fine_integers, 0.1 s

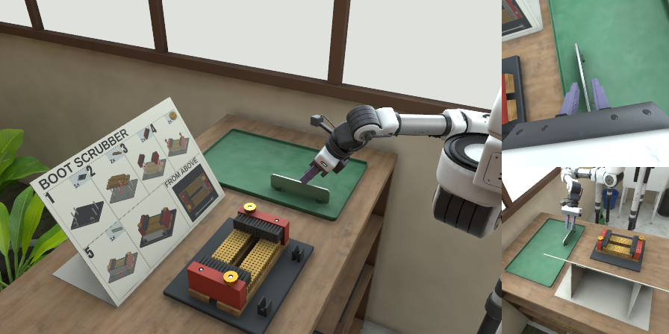R 625 -120 72, 56 5 -83, 10 -100 0, 24. Base. Camera 203 733 729, 48 -68 -55, -82 -57 -2
62484,-11970,7239,-29757,-1455,-9132,2440,0,0,0

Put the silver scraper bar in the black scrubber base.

63765,-11427,5839,-29727,-1584,-9123,2440,-23,19,0
